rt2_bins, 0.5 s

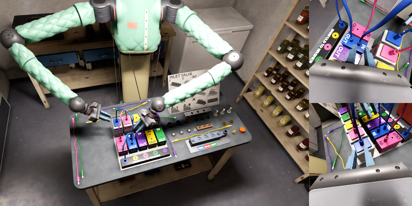R 650 -224 160, 6 80 -60, 100 -8 0, 23. L 736 -55 142, 30 -63 -71, -90 -43 0, 23. Base. Camera 1426 -118 1210, -64 14 -76, 13 99 8

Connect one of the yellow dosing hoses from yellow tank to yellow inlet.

0 89 99 132 67 133 139 194 93 147 144 189 155 133 201 128 128 128
